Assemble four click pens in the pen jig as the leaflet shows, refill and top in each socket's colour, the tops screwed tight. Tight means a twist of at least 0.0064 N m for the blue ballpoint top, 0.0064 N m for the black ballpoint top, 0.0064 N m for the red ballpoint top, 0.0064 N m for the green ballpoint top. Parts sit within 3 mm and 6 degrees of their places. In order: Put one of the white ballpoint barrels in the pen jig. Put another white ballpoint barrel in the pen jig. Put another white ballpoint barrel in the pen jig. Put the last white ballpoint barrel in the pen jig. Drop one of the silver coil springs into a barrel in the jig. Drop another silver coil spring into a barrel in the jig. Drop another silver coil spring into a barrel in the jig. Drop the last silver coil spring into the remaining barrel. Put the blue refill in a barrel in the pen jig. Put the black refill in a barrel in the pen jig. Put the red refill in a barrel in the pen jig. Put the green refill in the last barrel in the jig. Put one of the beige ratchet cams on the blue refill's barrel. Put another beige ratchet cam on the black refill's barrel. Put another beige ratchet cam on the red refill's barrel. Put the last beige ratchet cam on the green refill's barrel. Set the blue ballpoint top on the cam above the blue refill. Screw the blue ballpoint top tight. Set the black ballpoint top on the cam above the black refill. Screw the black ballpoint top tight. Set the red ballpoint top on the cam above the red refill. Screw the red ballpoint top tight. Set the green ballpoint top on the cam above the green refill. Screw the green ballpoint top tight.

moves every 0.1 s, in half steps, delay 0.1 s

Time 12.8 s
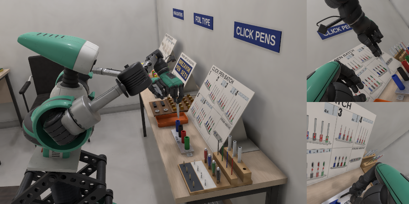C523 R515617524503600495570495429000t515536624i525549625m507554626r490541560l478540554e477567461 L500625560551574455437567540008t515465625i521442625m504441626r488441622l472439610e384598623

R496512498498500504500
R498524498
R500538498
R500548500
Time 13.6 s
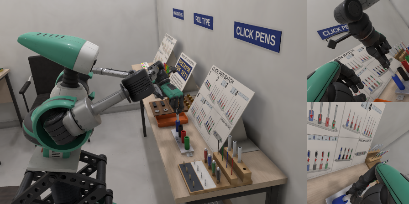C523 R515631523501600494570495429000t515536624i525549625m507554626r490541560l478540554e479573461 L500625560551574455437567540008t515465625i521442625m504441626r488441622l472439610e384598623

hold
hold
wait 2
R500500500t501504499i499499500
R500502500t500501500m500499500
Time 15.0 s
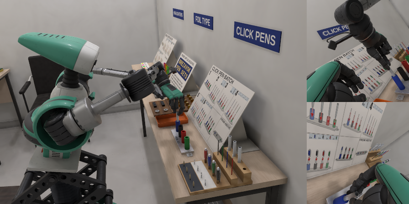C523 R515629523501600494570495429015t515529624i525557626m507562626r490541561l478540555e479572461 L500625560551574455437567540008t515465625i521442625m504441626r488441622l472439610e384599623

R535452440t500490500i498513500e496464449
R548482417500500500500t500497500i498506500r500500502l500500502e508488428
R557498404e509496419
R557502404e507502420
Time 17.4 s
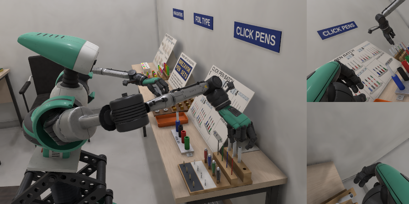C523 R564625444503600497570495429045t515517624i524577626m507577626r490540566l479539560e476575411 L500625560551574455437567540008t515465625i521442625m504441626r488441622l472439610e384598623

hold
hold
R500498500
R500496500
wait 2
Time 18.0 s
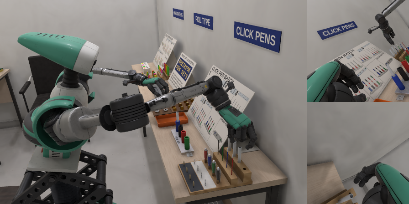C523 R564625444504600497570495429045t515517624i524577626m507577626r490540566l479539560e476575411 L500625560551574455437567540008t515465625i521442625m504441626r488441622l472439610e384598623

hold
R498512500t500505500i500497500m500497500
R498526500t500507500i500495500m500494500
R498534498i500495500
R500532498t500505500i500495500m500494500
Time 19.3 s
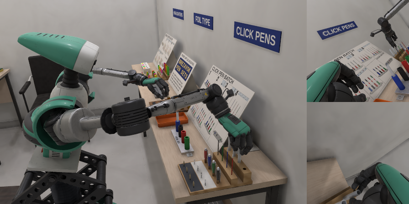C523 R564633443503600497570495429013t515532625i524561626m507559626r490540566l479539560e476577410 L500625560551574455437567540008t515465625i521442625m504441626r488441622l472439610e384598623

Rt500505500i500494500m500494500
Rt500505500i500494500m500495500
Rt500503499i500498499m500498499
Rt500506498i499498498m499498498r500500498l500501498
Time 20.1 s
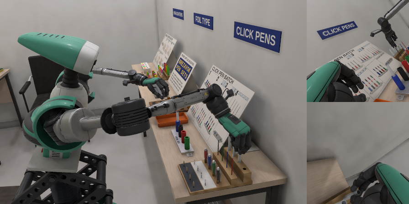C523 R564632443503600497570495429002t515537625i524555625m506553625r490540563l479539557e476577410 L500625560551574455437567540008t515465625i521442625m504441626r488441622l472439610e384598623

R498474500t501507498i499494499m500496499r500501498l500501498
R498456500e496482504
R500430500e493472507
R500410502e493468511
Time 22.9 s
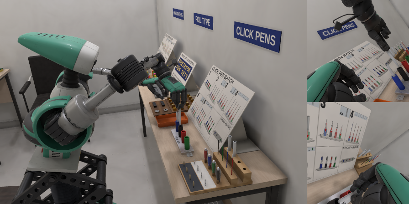C523 R516618511502600495570495429000t515538625i524554626m506551625r490542560l479540555e474558450 L500625560551574455437567540008t515465625i521442625m504441626r488441622l472439610e384599623

R500504498502500496500
R498510498503500494500
R498524498e500500500
R498538500
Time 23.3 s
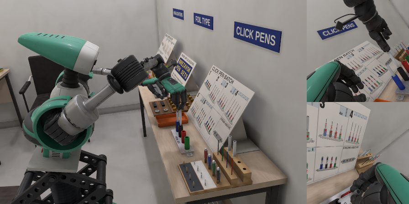C523 R517619510505600496570494428000t515538625i524554626m506551625r490542560l479540555e474558449 L500625560551574455437567540008t515465625i521442625m504441626r488441622l472439610e384599623

R498548502
R498552500
R500548500
R500540500
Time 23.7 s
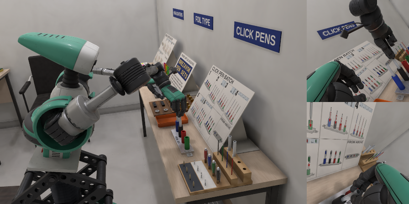C523 R516629510504600496570494428000t515538625i524554626m506551625r490542560l479540555e476561450 L500625560551574455437567540008t515465625i521442625m504441626r488441622l472439610e384599623

R500522500
hold
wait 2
R500500500t501503499i499497499
Rt500499500i500499500m500499500
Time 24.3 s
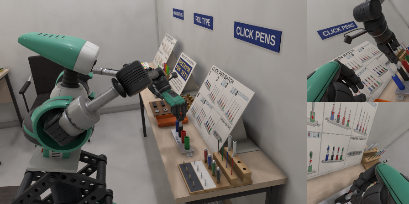C523 R516633510504600496570494428000t515538625i524554626m506551625r490542560l479540555e477563450 L500625560551574455437567540008t515465625i521442625m504441626r488441622l472439610e384599623

R500502500i500501500m500501500
Rt500499500i500502500m500502500
Rt500498500i500503500m500504500
R498496500t500497500i500503500m500504500
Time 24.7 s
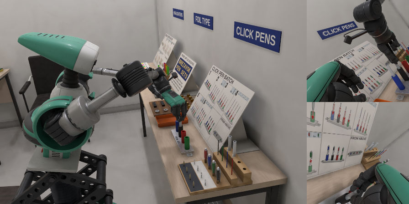C523 R516633510504600496570494428003t514536625i524556626m506551625r490542560l479540555e477563450 L500625560551574455437567540008t515465625i521442625m504441626r488441622l472439610e384599623

R498480500t500492500i500509500m500513500r500500502l500500502
R502458496t501488500i501517500m500516500r500498503e488478497
R512440483t501484500i499520498m500520499r500498503
R524434467t500487500i499514499m500517500r500499503l500500502
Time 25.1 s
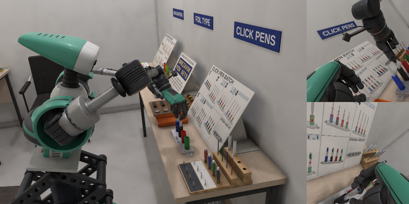C523 R516629510505600496570494429021t515529625i525566626m506563625r490541562l478540556e476562450 L500625560551574455437567540008t515465625i521442625m504441626r488441622l472439610e384599623

R543454443t500493500i499505500m500509501
R561482423m500502501r500500502
R569500411i500498500r500500502l501500501e503506438
R569502409e499506439
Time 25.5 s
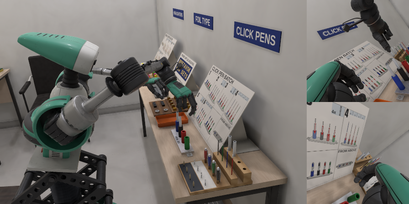C523 R526620498504600496570494429046t515517625i524578626m506578625r490540565l478540558e476559438 L500625560551574455437567540008t515465625i521442625m504441626r488441622l472439610e384598623

R569498411i500499500e498508443
R569500411l500499501e500514448
R569500411500498500500e500514452
R569502411e501516460
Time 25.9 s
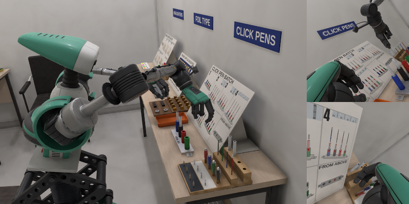C523 R539620482504600497570495429046t515517625i524577625m506577625r490540566l479540559e475561429 L500625560551574455437567540008t515465625i521442625m504441626r488441622l472439610e384599623

R569500411e500516464
R567500411498500500500e500518468
R564504417e501518474
R557512426e504522480
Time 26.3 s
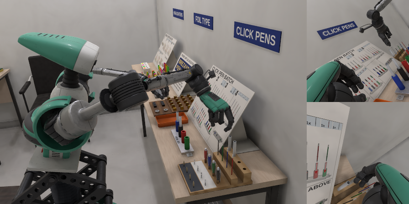C523 R553621465503600497570495429045t515517625i524577625m506577625r490540566l478539559e475564421 L500625560551574455437567540008t515465625i521442625m504441626r488441622l472439610e384599623

R540520448e506520487
R521526472e505516493
R507518491e502508496
R500508498e500502498
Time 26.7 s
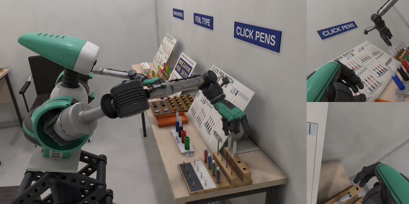C523 R562625453503600496571495429045t515517625i524577625m506577625r490540566l478539559e476568418 L500625560551574455437567540008t515465625i521442625m504441626r488441622l472439610e384599623

hold
hold
hold
hold
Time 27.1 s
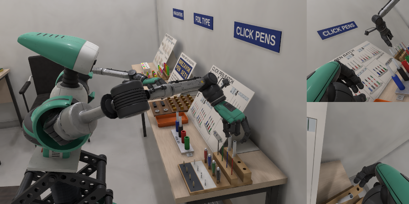C523 R562625453504600496570495429045t515517625i524577625m506577625r490540566l478539559e476568418 L500625560551574455437567540008t515465625i521442625m504441626r488441622l472439610e384598623

hold
R500510502t500505500i500495500m500495500
R498524502e507524491
R498532500t500506500i500495500m500495500
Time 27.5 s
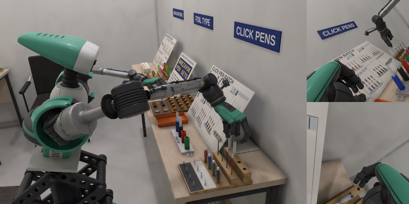C523 R562627453504600496570495429041t515519625i524574625m506575625r490540566l478539559e476568418 L500625560551574455437567540008t515465625i521442625m504441626r488441622l472439610e384598623

R500530498t500505500i500495500m500495500
R500520502t500505500i500495500m500495500
R498512502t500505500i500495500m500495500
Rt500505500i500495500m500495500
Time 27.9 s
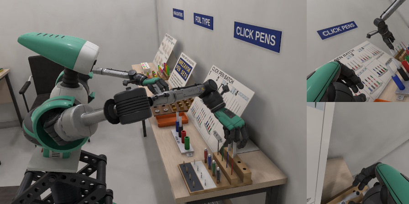C523 R562632454504600496570495429028t515525625i524568625m506568625r490540566l478539559e478573417 L500625560551574455437567540008t515465625i521442625m504441626r488441622l472439610e384598623

Rt500506500i500495500m500495500
Rt500505500i500495500m501495500
Rt500506500i500495500m501495500
Rt500506500i500495500m500495500
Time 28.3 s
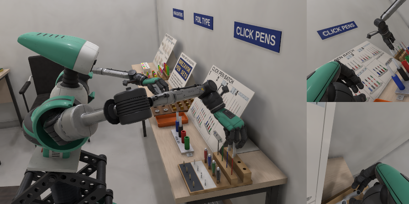C523 R562632453504600496570495429016t515531625i524562626m506562625r490540566l478539559e478573417 L500625560551574455437567540008t515465625i521442625m504441626r488441622l472439610e384598623

Rt500506500i500494500m500495500
Rt500506500i500494500m500495500
Rt500506500i500494500m500495500
Rt500501500i500497500m500497500
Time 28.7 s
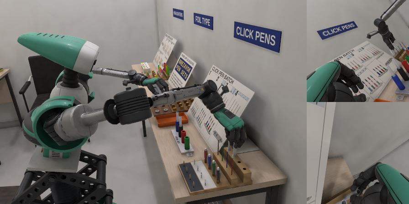C523 R562632453504600496570495429004t515537625i524556626m507557626r490540566l478539559e478573417 L500625560551574455437567540008t515465625i521442625m504441626r488441622l472439610e384598623

R500500500t500506498i499497499m500498499r500500499
Rt500508497m500498498r500500497l501500497
R500500500t501510497i499496498m499496498
R500496500r500500497
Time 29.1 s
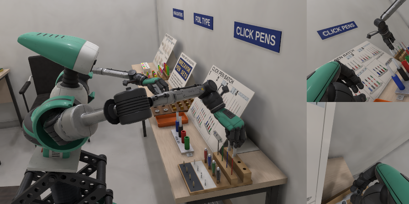C523 R562632453504600496570495429002t515538625i524555626m507556626r490540564l479539558e478573417 L500625560551574455437567540008t515465625i521442625m504441626r488441622l472439610e384598623

R500488500i499495499r500500497l500501498
R500472500
R500454500
R500428500t500507498r500501499l500500499
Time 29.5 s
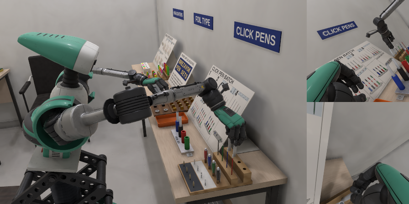C523 R562628453504600496570495429000t516539625i524554626m506556626r490540561l478540555e477571417 L500625560551574455437567540008t515465625i521442625m504441626r488441622l472439610e384598623

R498406502e487466509
R491394509e486460515
R479398522e484460516
R457426543e486466515
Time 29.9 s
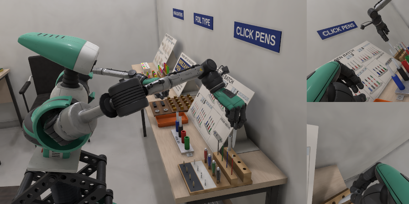C523 R561610455504600496570494429001t515539625i524554626m506556626r490540561l478540555e475566418 L500625560551574455437567540008t515465625i521442625m504441626r488441622l472439610e384599623

R436460565e488470515
R424486580e490474517
R422494584e489470525
R420500585500502502500e492474531
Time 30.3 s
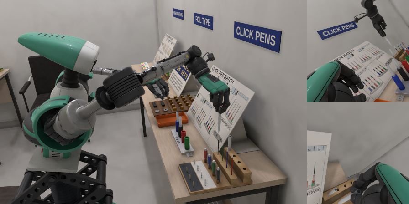C523 R548603467504600496570494429001t515539625i524554626m506556626r490540561l478540555e473560421 L500625560551574455437567540008t515465625i521442625m504441626r488441622l472439610e384598623

R420498583e494478534
R420500583e496482538
R420502583e497484544
R422506582e499486546
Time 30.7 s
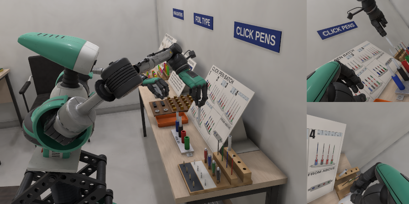C523 R532603484504600495570494429000t515539625i524554626m506556626r490540561l478540555e471555428 L500625560551574455437567540008t515465625i521442625m504441626r488441622l472439610e384599623

R429516574e501490546
R450544553
R472568529
R491568511
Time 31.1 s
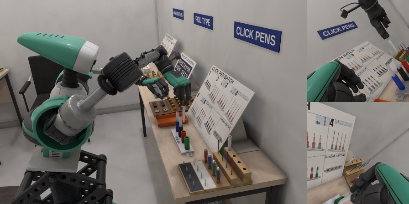C523 R519608497504600495570494429000t515539625i524554626m506556626r490540561l478540555e471553436 L500625560551574455437567539008t515465625i521442625m504441626r488441622l472439610e384598623

R498550504
R500526500
R498510500
hold
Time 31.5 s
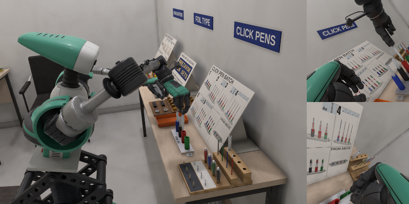C523 R519617498503600495570494429000t515539625i524554626m506556626r490540561l478540555e474557437 L500625560551574455437567540008t515465625i521442625m504441626r488441622l472439610e384598623

hold
hold
R498502502499500494500
R496506504497500488500
R496520504e497496510
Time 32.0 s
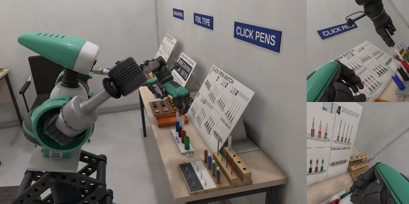C523 R519618498506600495570492429000t515539625i524554626m506556626r490540561l478540555e474557437 L500625560551574455437567540008t515465625i521442625m504441626r488441622l472439610e384598623

R498534502
R500548500t499507498i499496498r500501499
R500550500
R500548500
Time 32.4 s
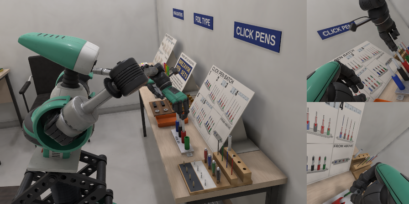C523 R518627498508599494569490429000t515539625i524553625m506556626r490541560l478540554e475559439 L500625560551574455437567540008t515465625i521442625m504441626r488441622l472439610e384599623

R498540500500500498500
R498524500
hold
hold
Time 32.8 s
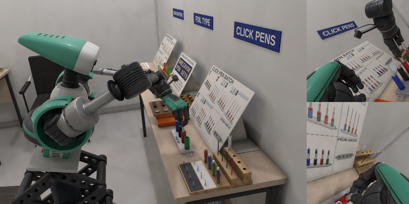C523 R518632498509599495569490429000t514539625i524553625m506556626r490541560l478540554e477561440 L500625560551574455437567540008t515465625i521442625m504441626r488441622l472439610e384599623

hold
R500500500t500504499i499498499m500498499
R500502500t500500499i500499500m500499500
Rt500499500i500501500m500501500
Rt500499500i500502500m500502500
Rt500498500i500503500m500503500
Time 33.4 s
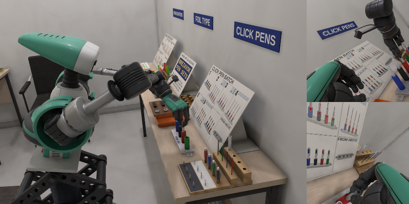C523 R518633498509599495569490429003t514537625i524554626m506556626r490541560l478540554e477562440 L500625560551574455437567540008t515465625i521442625m504441626r488441622l472439610e384599623

R500496500t500497500i500503500m500503500
R500482500t500492499i501510500m500508499r500500502l500500502
R502464498t500488500i500513500m500512500r500500503
R509444491t501485500i499515500m500516500r500501503l500500503e485476488
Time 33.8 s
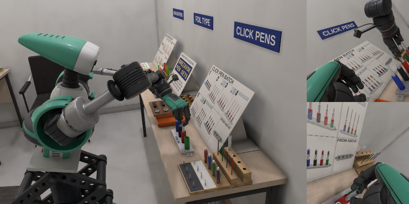C523 R518631498509599495569490429015t514532625i525561625m506563625r490541561l478540555e477561440 L500625560551574455437567540008t515465625i521442625m504441626r488441622l472439610e384599623

R523436478t501486500i499514500m500513500r500500502
R545454459500500502500m501507500r500500502
R565482443500500504500t500496500l501500501
R578500433502500504500t500499500i500501500r500500502
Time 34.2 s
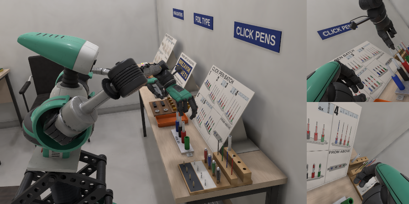C523 R525620493508599495569490429045t515517625i524577626m506577626r490541564l478540558e474558436 L500625560551574455437567540008t515465625i521442625m504441626r488441622l472439610e384598623

R580500431502500502500r500499501e502514462
R578500431502500502500r500499501l500499501e500512466
R576498434500498502500r500499501e501514472
R576500432500498502500e505516478
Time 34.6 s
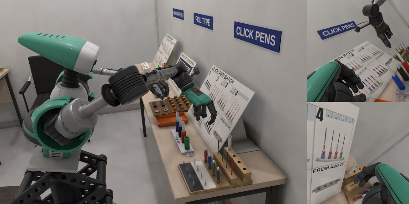C523 R541621479506600496570493429046t515516625i524577626m507577626r490541565l479539559e475561428 L500625560551574455437567540008t515465625i521442625m504441626r488441622l472439610e384599623

R576502434500500502500
R572508438502500502500
R561514447
R540520464
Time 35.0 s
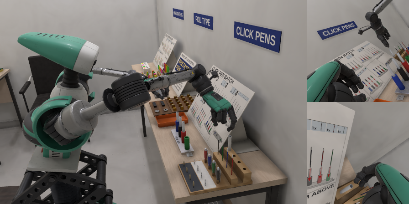C523 R556622467503600496571495429046t515516625i524577626m507577626r490540566l478539559e477565425 L500625560551574455437567540008t515465625i521442625m504441626r488441622l472439610e384598623

R520524482
R507518495
hold
hold
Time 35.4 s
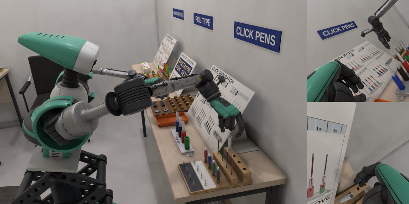C523 R560626463503600497571495429046t515516625i524577626m507577626r490540566l478539559e478568424 L500625560551574455437567540008t515465625i521442625m504441626r488441622l472439610e384598623

hold
R500510500t500505500i500495500m500494500
R500522500
R498532500t500505500i500495500m500494500
R498530500t500505500i500495500m500494500
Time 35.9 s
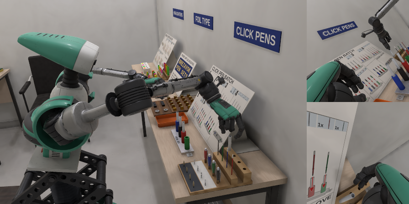C523 R560628463504600497571495429038t515520625i524573626m507573626r490540566l478539559e479569424 L500625560551574455437567540008t515465625i521442625m504441626r488441622l472439610e384598623

R498522500t500505500i500495500m500494500
R500510500t500505500i500494500m500494500
Rt500505500i500494500m500494500
Rt500505500i500494500m500494500
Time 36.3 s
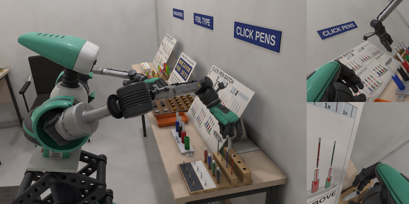C523 R560632463504600497570495429026t515525625i524567626m507566626r490540566l478539559e479571423 L500625560551574455437567540008t515465625i521442625m504441626r488441622l472439610e384598623

Rt500505500i500494500m500494500
Rt500505500i500494500m500494500
Rt500506500i500494500m500494500
Rt500506500i500494500m500493500
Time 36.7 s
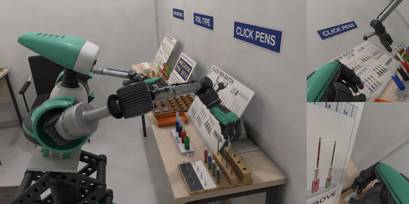C523 R560632463504600497570495429013t515531625i524560626m507558626r490540566l478539559e479571423 L500625560551574455437567540008t515465625i521442625m504441626r488441622l472439610e384598623

Rt499506499i500494499m500494499
Rt499506499i500494499
Rt500505498i499498499r500500499
Rt501507498m499497498r500500497l501501498
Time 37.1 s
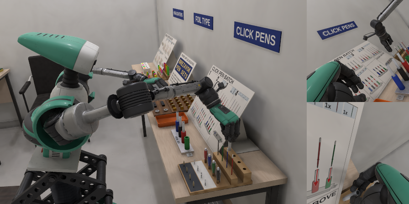C523 R560632463504600497570495429003t515535625i524554626m507553626r490540566l478539559e479571423 L500625560551574455437567540008t515465625i521442625m504441626r488441622l472439610e384598623

Ri499499499
Rt501506498r500500497l501500497
R500496500i499497499r500500497l500500498
R500490500e499492506
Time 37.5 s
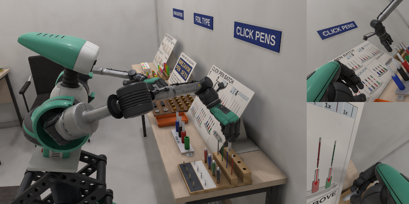C523 R560632463504600497570495429002t515537624i524555625m506553626r490540563l479540557e479571423 L500625560551574455437567540008t515465625i521442625m504441626r488441622l472439610e384598623

R500474500e495484506
R500456500t501505499r500501499l500501499
R498432500
R498416502
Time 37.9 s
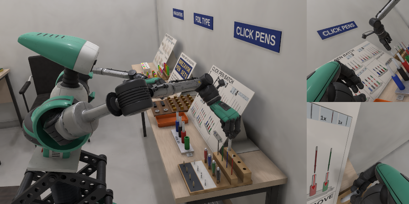C523 R560628463504600497570495429002t515537624i523555626m506553625r490540561l479540555e478569424 L500625560551574455437567540008t515465625i521442625m504441626r488441622l472439610e384598623

R494400503
R483400510e482462512
R457422523e477460503
R431450540e478464499
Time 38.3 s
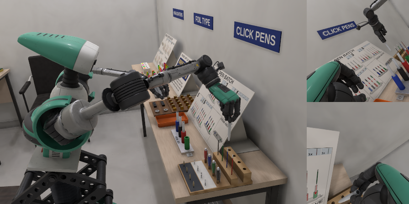C523 R558607464504600497571495429002t515536625i523555626m506552625r490541560l478541555e474561425 L500625560551574455437567540008t515465625i521442625m504441626r488441622l472439610e384599623

R414476550498502500500e479470493
R407492552e482476496
R407500554e484478500
R407502554500500500500e485480504
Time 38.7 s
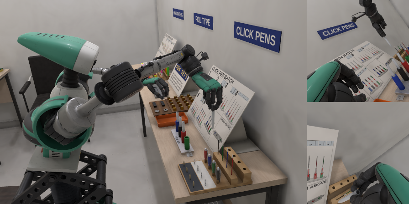C523 R543603473505600495570493429002t515536625i523555626m506552625r490541560l478541555e471556424 L500625560551574455437567540008t515465625i521442625m504441626r488441622l472439610e384598623

R409508552e489482511
R416518549e492486513
R440542535
R468564518
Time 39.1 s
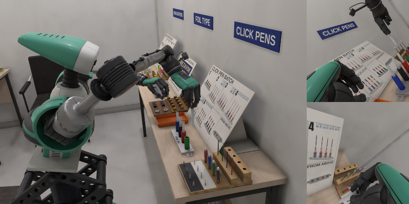C523 R525604483506600495570493429002t515536625i523555626m506552625r490541560l478541555e469552425 L500625560551574455437567540008t515465625i521442625m504441626r488441622l472439610e384599623

R489566507
R498548502
R500526500
hold
